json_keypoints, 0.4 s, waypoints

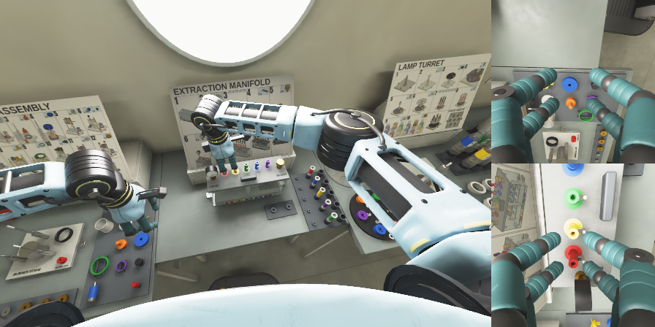R 494 20 195, 1 -15 -99, -99 -11 0, 21, tips 19 -20 131, 19 18 131, -19 19 131, -19 -19 131. L 319 245 219, 0 0 -100, -99 -12 0, 32, tips 19 24 131, 19 -24 131, -19 -24 131, -19 23 131. Base. Head -5 55. Camera 128 -3 716, 57 -5 -82, -9 -100 0
{"right": {"points": [491.8, 38.0, 313.7, 514.2, 21.9, 195.1, 473.0, 17.5, 195.1], "thumb": [18.5, -19.9, 130.9], "index": [18.6, 17.7, 131.2], "middle": [-18.6, 18.5, 131.0], "ring": [-18.6, -19.0, 131.1]}, "left": {"points": [319.1, 245.7, 338.8, 293.5, 241.9, 218.8, 345.0, 248.3, 218.8], "thumb": [19.1, 23.9, 131.1], "index": [18.6, -24.1, 131.1], "middle": [-18.6, -23.6, 130.8], "ring": [-18.6, 23.5, 130.7]}, "base": [0.0, 0.0, 0.000], "head": [-0.089, 0.961]}

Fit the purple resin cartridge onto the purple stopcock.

{"right": {"points": [442.0, -100.1, 309.9, 466.3, -109.4, 190.4, 418.8, -114.2, 190.6], "thumb": [18.5, -20.8, 130.8], "index": [18.6, 22.2, 130.6], "middle": [-18.6, 21.5, 130.9], "ring": [-18.6, -20.9, 131.1]}, "left": {"points": [316.6, 244.0, 339.9, 291.5, 240.4, 219.8, 342.7, 246.7, 220.0], "index": [18.6, -23.9, 131.1], "middle": [-18.6, -23.2, 130.8], "ring": [-18.6, 23.7, 130.7]}, "base": [0.1, -0.1, 0.000], "head": [-0.092, 0.960]}
